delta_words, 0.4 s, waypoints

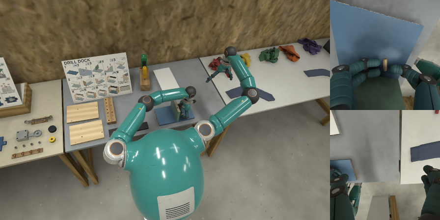R 441 1030 1016, -2 100 -1, 96 2 27, 126, tips 0 -88 138, 12 87 138, -12 87 139. L 197 1217 842, -11 99 -6, 45 -1 -90, 18, tips 0 18 130, 12 -17 130, -12 -16 130. Base. Camera 1235, 5 81 58, 100 -7 0

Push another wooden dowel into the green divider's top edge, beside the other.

R right 0 tipaway 0t500500499i500500500m500500500 L down 2 tipaway 0 close 1t500500500i500500500m500500500 B500500500
